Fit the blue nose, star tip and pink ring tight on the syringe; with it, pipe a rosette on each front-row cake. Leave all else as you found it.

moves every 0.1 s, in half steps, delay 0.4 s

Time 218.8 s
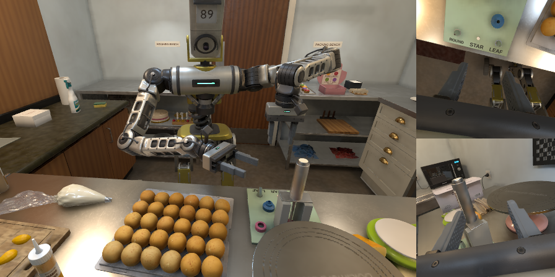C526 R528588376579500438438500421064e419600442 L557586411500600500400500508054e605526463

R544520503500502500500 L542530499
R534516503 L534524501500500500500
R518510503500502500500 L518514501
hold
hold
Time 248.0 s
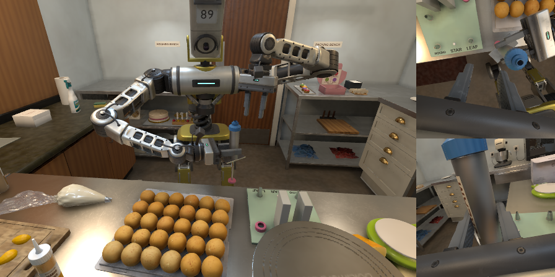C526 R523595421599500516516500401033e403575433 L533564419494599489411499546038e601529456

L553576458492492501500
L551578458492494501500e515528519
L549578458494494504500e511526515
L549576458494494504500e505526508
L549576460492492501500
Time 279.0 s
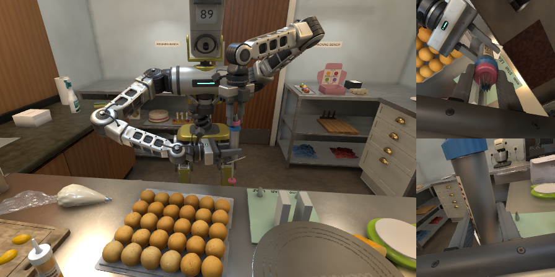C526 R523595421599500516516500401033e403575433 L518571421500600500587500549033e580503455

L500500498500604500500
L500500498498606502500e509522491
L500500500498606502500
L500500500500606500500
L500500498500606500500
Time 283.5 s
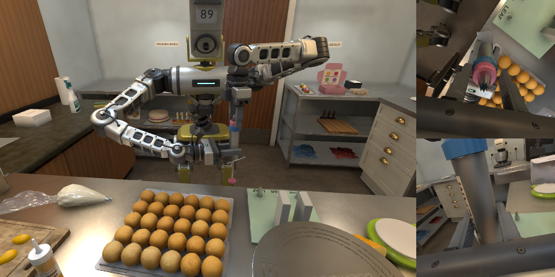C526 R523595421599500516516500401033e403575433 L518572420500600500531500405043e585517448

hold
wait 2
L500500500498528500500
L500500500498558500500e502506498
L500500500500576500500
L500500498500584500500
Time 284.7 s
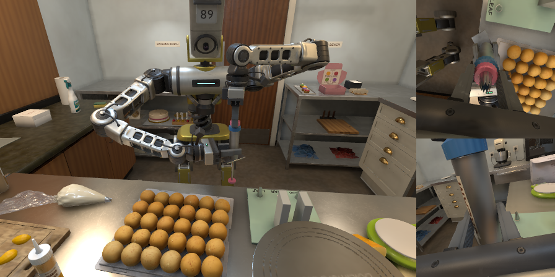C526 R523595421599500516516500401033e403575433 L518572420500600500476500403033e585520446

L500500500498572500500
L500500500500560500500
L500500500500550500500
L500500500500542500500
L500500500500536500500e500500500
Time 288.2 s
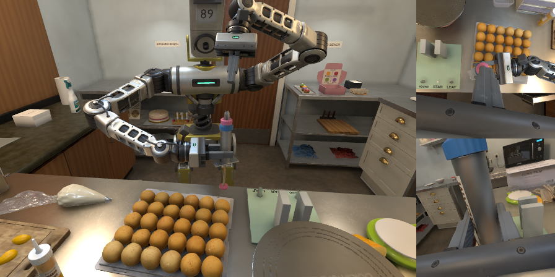C526 R514586399600500502502500400033e399567432 L511532402484584448404499528000e584514449

R500500500586500500500e505468490
R500500500596500499500
R500498500598500499500
R500498502598500499500e507468492
R500500502598500499500
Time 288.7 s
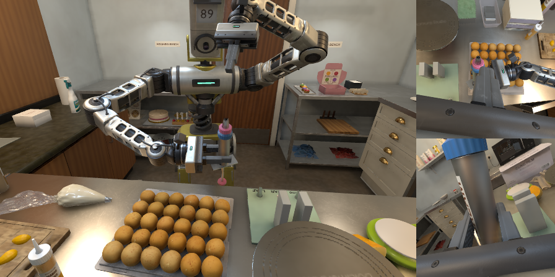C526 R513584392600500498499537407033e400564431 L509525398478577440406500534000e584513450

R502500500598500499500
R500500500598500497500e517470489
R500498500598500497500
R500498500596500499500
R500500500596500499500 L498510496
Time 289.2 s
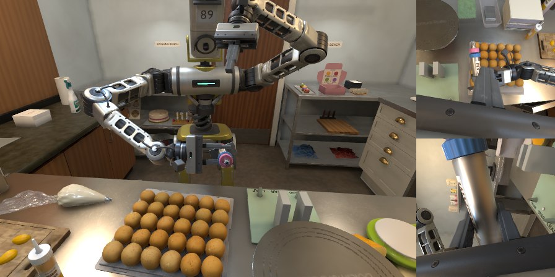C526 R512584392600500498499594466033e402555429 L509525398478577440406500534000e584514450

R500500500598500499500e517474493 L495528488
R500500500598500499500 L493542481
R500498500598500499500e508490497 L494550479
R500500500592500499500e496506502 L492550479
R500498500580500498500 L491544481
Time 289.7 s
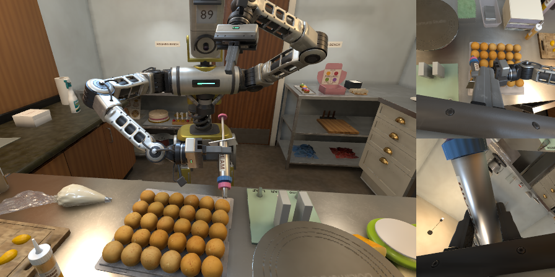C526 R513584392600500499501584555033e405548427 L509526398478577440406500534000e584514449

R500506500556500498500 L493538485
R500516500526500500500 L497530488
R500518500 L499520492
R500510500 L498508496
hold
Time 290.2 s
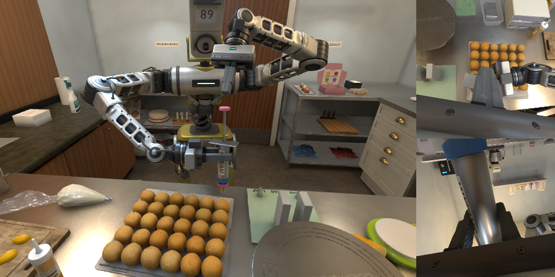C526 R513584392600500499501507600033e407545426 L507539392478577440406500534000e584519446

hold
hold
R498512500 L498530498e504506498
R496524498500500498500e500524498 L496558496
R496526496 L498560498
R498520498 L500546500
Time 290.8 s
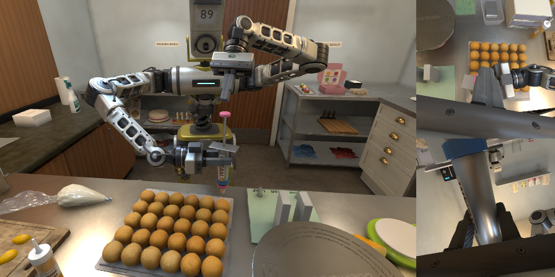C526 R513587392600500499501500600033e408547426 L507543391478577440406500534000e584522445

R500512502 L500532502
R500508500 L500520500
R496502500 L498514500
R496498500 L496510502
R498492498 L496508498
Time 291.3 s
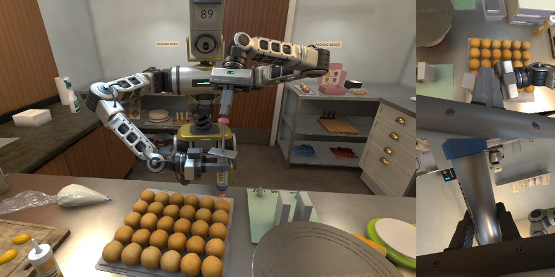C526 R512592391600499499501500600033e408551425 L506554390478577440406500534000e586526444

R502490494 L500508494
R506490494 L506510496
R510492499 L508510501
R508492505 L508510507
R503492508 L503510508
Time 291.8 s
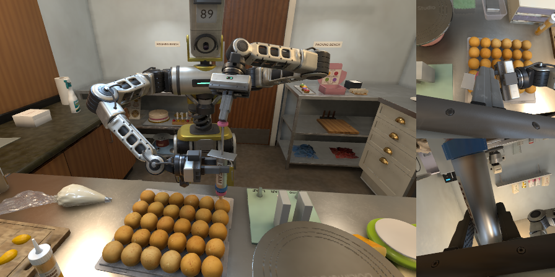C526 R511594391600500499501500600033e408552426 L505557390478576439406500534000e586527443

R497492508 L497510508
R494492504 L494510506
R496490500 L494512500
R498490496 L498512496
hold
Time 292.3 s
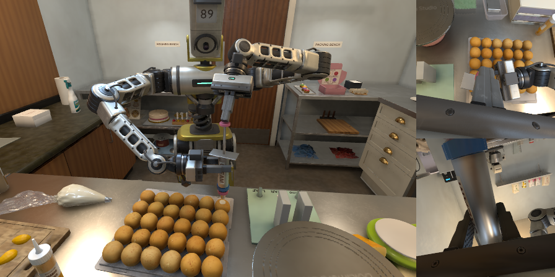C526 R513593392600500499501500600033e409552425 L507557390477576439406500534000e587528444

hold
L500510500
hold
hold
R500494498 L500498500
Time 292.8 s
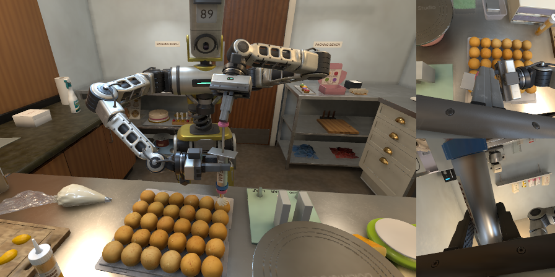C526 R512592392600500499501500600033e408551426 L506557390477576439406500534000e587528444

R498490500 L498490500
R490484501500502500500 L490484501
R478484504500504500500 L478482504500504500500
R460490505500508500500 L459488507500510500500
R447500508500510500500 L447498510500512500500
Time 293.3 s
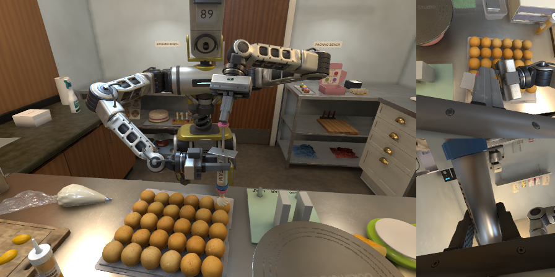C526 R512591392600499499501500600033e408551426 L506557390478576439406500534000e587527444

R449514508500508500500 L447514510500510500500
R460526505500506500500e466524522 L459524507500508500500e483504489
R480526502 L480526502
R494516502502502500500 L494522502
R498506502 L496516502
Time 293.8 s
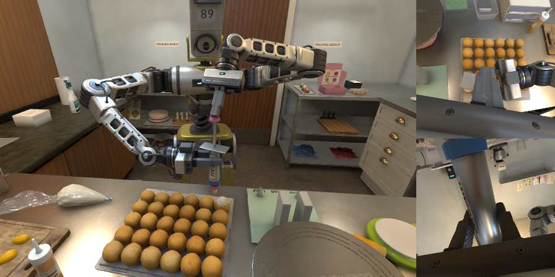C526 R506588392600499494506500600033e399549430 L500554391475576441408500539000e581525441

R496500500 L496512502
R498494496 L496508498
R503492492 L500508494
R508492495 L506508496
R510492501 L510510501
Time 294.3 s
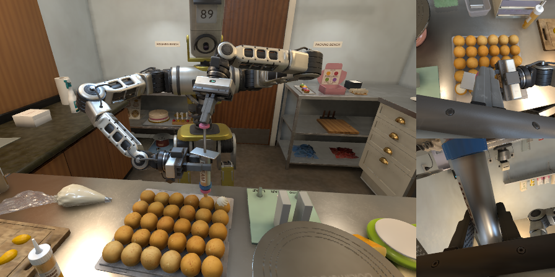C526 R498594393599500490510500599033e395553433 L492559392472576442410500543000e578527439

R508492507 L508510507
R503492508 L503510510
R500492506 L497510510
R496492504 L494510506
R496494500 L494510500
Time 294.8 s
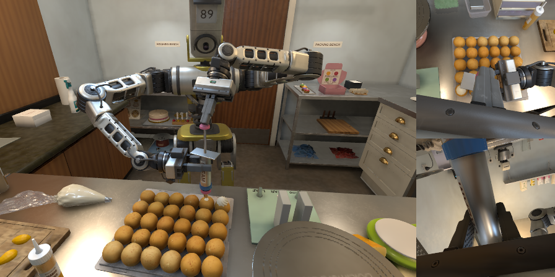C526 R499593393599500490510500599033e395553432 L493560391472576441410500543000e578527439

R498492496 L498512496
R502492496
hold
hold
hold
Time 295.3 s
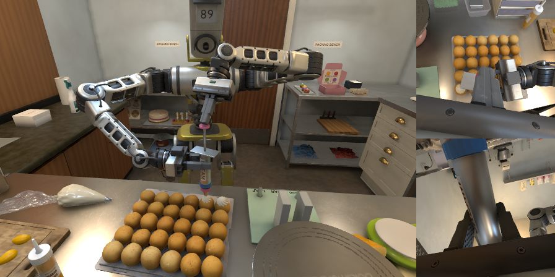C526 R499593394599499490510500599033e394553433 L493560393472576441410500543000e578527439

hold
hold
R500494500 L500498502
R500490500 L500488502
R490484501500502500500 L490482503502502498500
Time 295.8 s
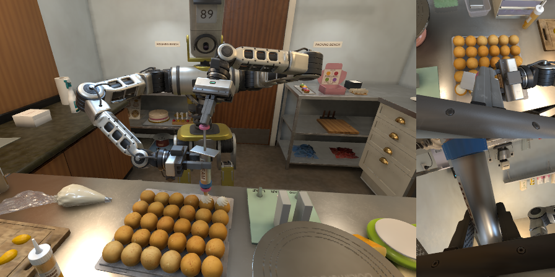C526 R499592393599499490510500600033e395552433 L493560392472576441410500543000e578527439

R478484502500504500500 L478482504500506500500
R460492505500508502500 L459488507500508500500
R447504508500510502500 L447500510500510500500
R447516508500510500500 L447512510500510500500
R460524505500508500500 L459522507500508500500
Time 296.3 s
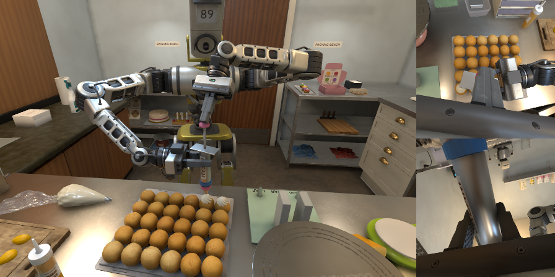C526 R498589394599499490510500599033e393551434 L492558392472577442410500543000e577526439

R480524502 L480526502
R494518502 L494522502500502500500
R498508502 L498516502
R496500502 L496510500
R498494496 L498506498
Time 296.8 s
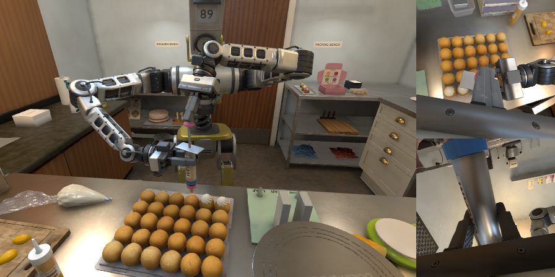C526 R487590395598499482518500598033e384552441 L481558395468577444413500550000e569526436

R503492492 L502506494
R508492495500500498500e502504498 L506506494
R510492501e500504500 L510508499
R508492507e498502502 L508510507
R503490508e496498504 L503510508
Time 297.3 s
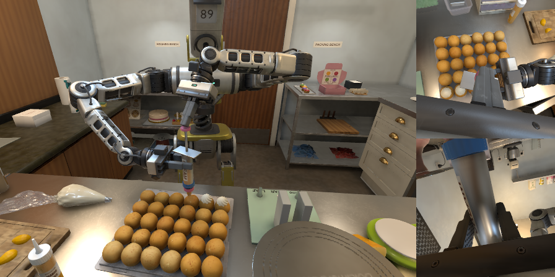C526 R484594395598500481519500598033e384553442 L478562395467576445414500551000e568527435

R498490506e493500508 L497508508
R494492504 L496510506
R496494500 L496512500
R498494496 L500512496
hold
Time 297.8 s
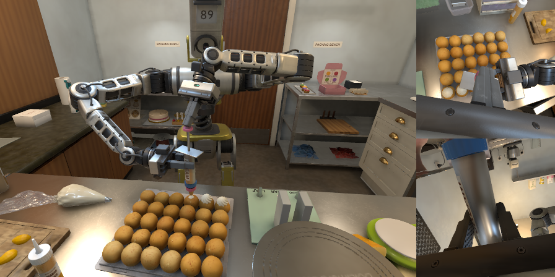C526 R486593395598500481519500598033e384554442 L480562395467576444414500551000e569528435

R500496498
L500510500
hold
R500496500 L502506500
R500492500 L502496500
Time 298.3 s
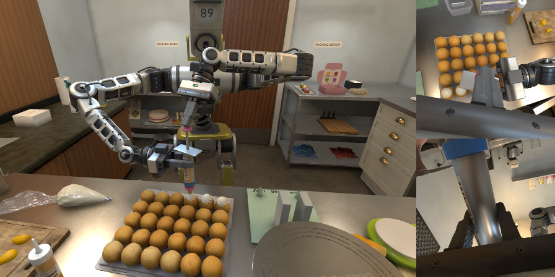C526 R485592395598500481519500598033e383553442 L479563395467576444414500551000e569527435

R498488500 L500486500
R490486501500502500500 L490482501500502500500
R478486504500504500500 L478480504500504500500
R459492507500508500500 L459486509500508500500
R445500508500510500500 L447498510500510500500
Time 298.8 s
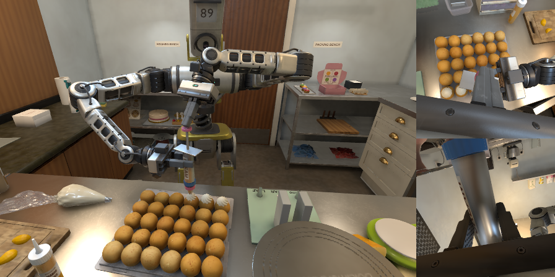C526 R485592395598499481519500598033e383553442 L479562395467576445414500551000e569527435

R447514506500508500500 L449514508500510500500
R462522505500506500500 L461524507500508500500
R480522502 L480526504
R494516502500502500500 L492522501500502500500
R498508502 L498516502
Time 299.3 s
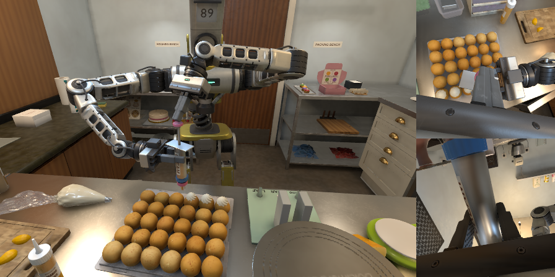C526 R477589396597499476524500597033e377552449 L471559396464577447417500556000e562525434

R498498502 L496512500500502500500
R498494498 L496508498
R502490494 L500508494
R508490495e500506500 L506508494502498500500
R510492499 L510510499
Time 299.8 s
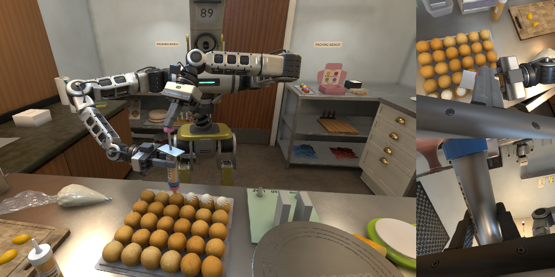C526 R472594397596499473527500596033e375554453 L465564397462576448419500559000e558528432

R508492507 L508510507
R503492508 L503508510
R499492508 L497510508
R494494504 L494512504
R496494498 L496512500
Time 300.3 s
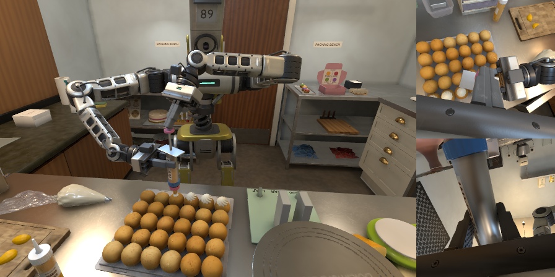C526 R472594396596499473527500596033e375555453 L466565396462576448419500559000e559529432

R500494496 L498510496
R502494496 L500510496
hold
hold
hold
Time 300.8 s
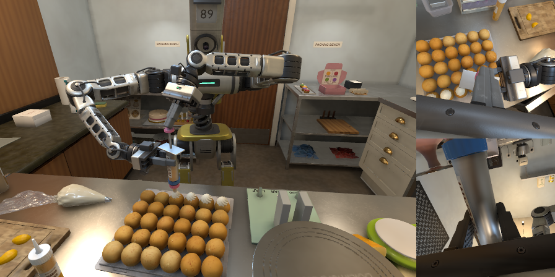C526 R472593398596499473527500596033e374554454 L466565398461576448419500559000e559528432

hold
R500494500 L500498500
R498490500 L498486500
R490484501500502500500 L490480501500502498500
R478486504500504502500 L478480504500506500500
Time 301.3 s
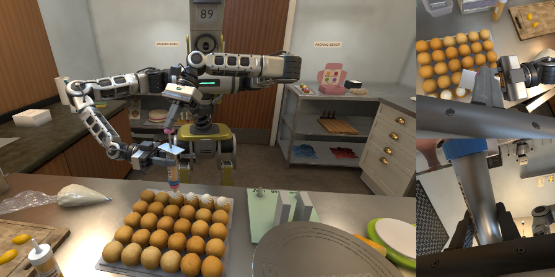C526 R472592397596499473527500596033e374554453 L466565397462576448419500559000e558529432

R459492507500508502500 L459488507500508500500
R445500506500510500500 L447498510500510500500
R447514508500508498500 L447512510500510500500
R459524507502508500500 L459524507500508500500
R480522502 L480526502
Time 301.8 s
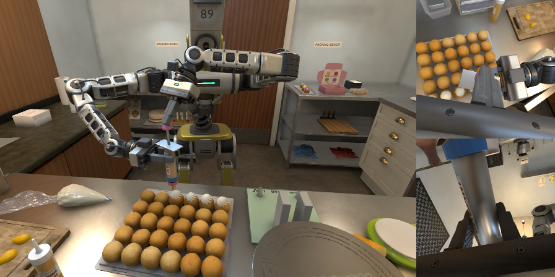C526 R471589397596499472528500596033e373553456 L464562397462577449420500560000e556527433

R494514500 L494522502
R498508500 L498516502500502502500
R496500500 L496512502
R498494496 L498508498
R503492492 L502508496
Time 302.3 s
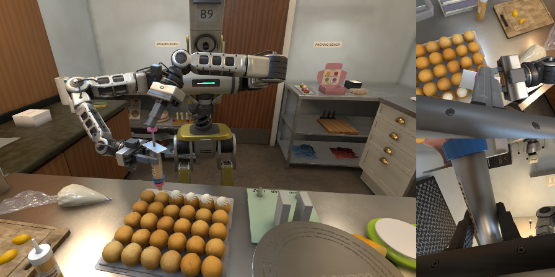C526 R458592399593500464536500593033e368553465 L452565399458577452425500566000e547529431

R508492495 L506508496
R510492499 L510510501502498498500
R508492505 L508510507
R503492508 L503510510
R497492508 L497512510
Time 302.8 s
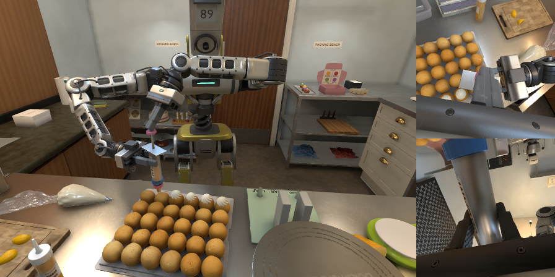C526 R458594398594500465535500594033e368554464 L452567399456576452426500567000e547530431

R496492504 L494512506
R496492498 L496512500502502498500
R500494496
R502496496 L502510498
hold
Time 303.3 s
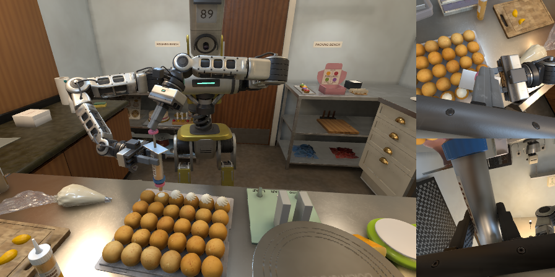C526 R459593399593500464536500593033e368553465 L453567400457576451425500566000e548530431

hold
hold
R500494500 L500498500
R498488498 L498488500
R490484499500502500500 L490480503
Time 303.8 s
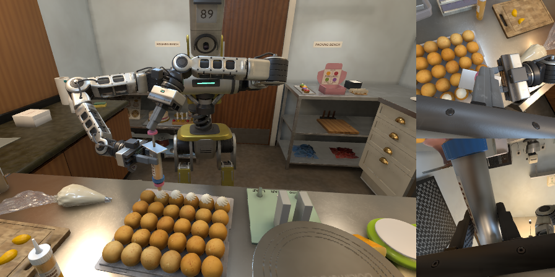C526 R458592399594500465535500594033e368553465 L452567399457576452426500567000e548530431

R478484502500504500500 L477480506500504500500
R457492507500508500500 L459488507500508500500
R445502508500510500500 L447498510500512500500
R449514508500510500500 L449512510500510500500
R461522507500508500500 L461524507500508500500
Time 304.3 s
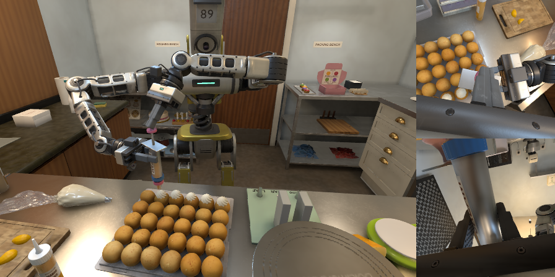C526 R458590399593499464536500593033e368553466 L451565399457577452426500567000e547529431

R478522502 L480528502
R492516499 L492522499
R498506500 L498516502
R498498500 L496512502
R498494496 L498508498
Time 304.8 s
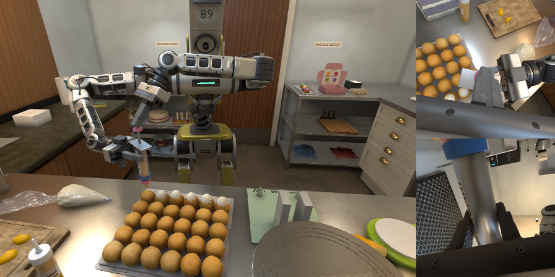C526 R446591401590499457543500590033e364553476 L439566402453577456432500573000e537530432

R503492492 L500508494
R508492495 L506508496
R510492499 L510510501
R508492505 L508510507
R503492508 L503510510
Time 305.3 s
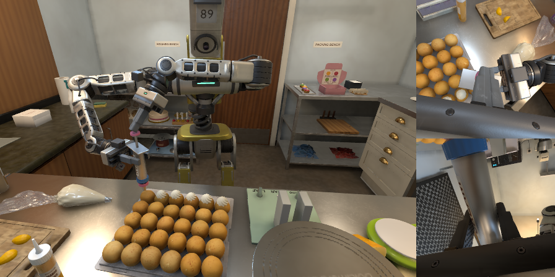C526 R444594401590500457543500590033e364553476 L438569402453576456432500573000e536532432

R499492508 L497510510
R496492504 L494510506
R496494498 L496510500
R500494494 L498510496
hold
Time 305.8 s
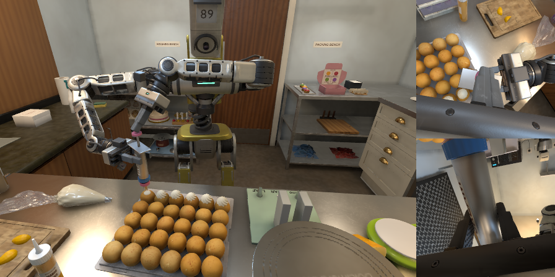C526 R445593401590499457543500590033e364553476 L439570402452576456432500573000e537532431

L500510500
hold
hold
hold
R500492500 L500494502
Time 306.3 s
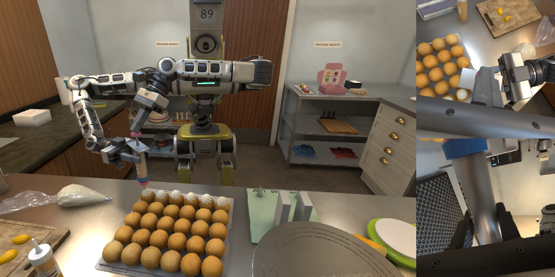C526 R445592400590499457543500590033e364553476 L439570402453576456432500573000e537532431

R500488500 L502476504
L511448513
R502498500 L524426522
R522480498502496500500 L540428533
R549462494500492500500 L547444542
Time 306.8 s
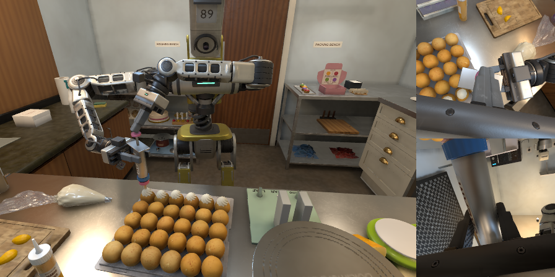C526 R445592401590499457543500590033e364553476 L439570402453577456432500573000e536532431

R575470490500486500500 L549464544
R589488489500484500500 L547480544
R593496487500484500500 L543488539
R587498489496484502500 L536490533
R555498492473490508500e524500454 L521494520
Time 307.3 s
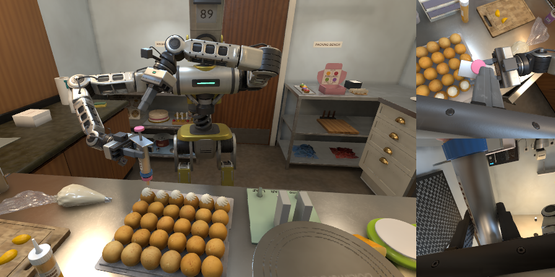C526 R450586400591499460540500591033e365552475 L446554409453577456432500573000e543523433

R518498497445498516500
R498500500422500522500
R496500502412500525500
R498500500406502525500
R500500500406502527500 L500500500
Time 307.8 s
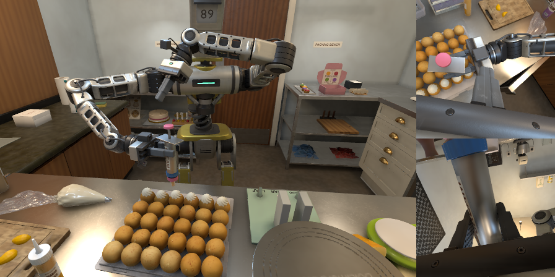C526 R471584397596499473527504596033e372553457 L456550418453577456432500573000e553520435

R500500500406500527500e498510506
R500498500404500527500
R500498500404500527500
R500500502406500527500
R500500502404500525500
